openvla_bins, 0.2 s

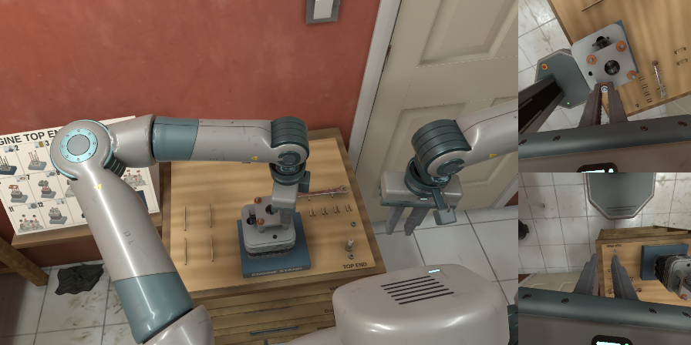R 289 114 809, 4 58 81, -100 -5 8, 27. L 61 97 895, 4 58 81, 15 -81 57, 12. Base. Camera 1017, -4 -59 -81

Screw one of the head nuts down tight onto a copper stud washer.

128 128 128 128 128 128 53 129 128 128 131 176 195 0 128 128 128
